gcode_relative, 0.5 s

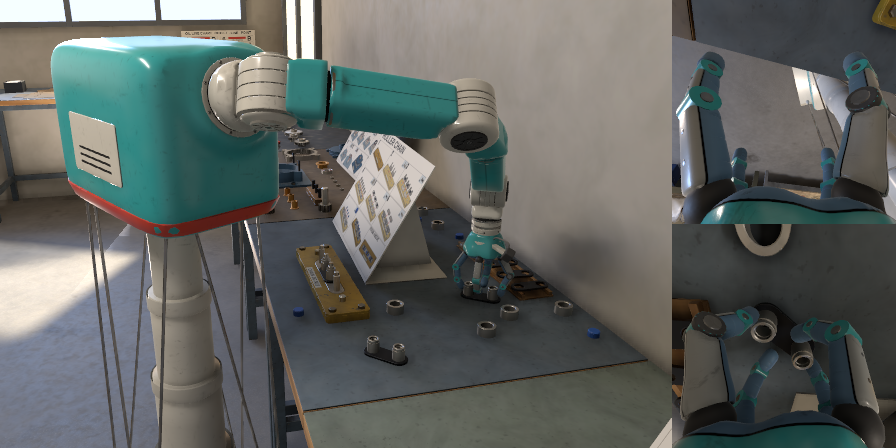R 502 -372 27, -1 -1 -100, -34 94 -1, 67, tips 0 -40 123, 18 0 118, 0 41 123, -18 0 118. L 324 228 142, -1 0 -100, 50 -87 -1, 126, tips 0 73 123, 73 0 123, 0 -73 123, -73 0 123. Base. Camera -523 -1038 597, 64 69 -34, 74 -68 -1

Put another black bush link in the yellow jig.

T1 G91 G1 X-53.4 Y46.3 Z44.6 A-0.1 B0.0 C-7.3 S52.7
